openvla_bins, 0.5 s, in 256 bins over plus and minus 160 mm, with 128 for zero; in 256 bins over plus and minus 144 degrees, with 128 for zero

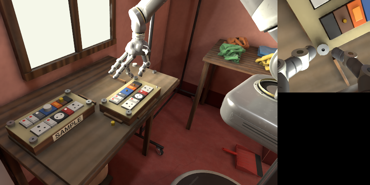R -14 -100 964, -7 87 48, -88 17 -44, 27, tips 0 -26 175, 30 125 157, 0 24 178, -30 125 157. Camera 566, 7 -82 -57

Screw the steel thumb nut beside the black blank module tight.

128 134 132 131 83 104 45 128 128 128 128 128 128 128 128 128 128 128 128
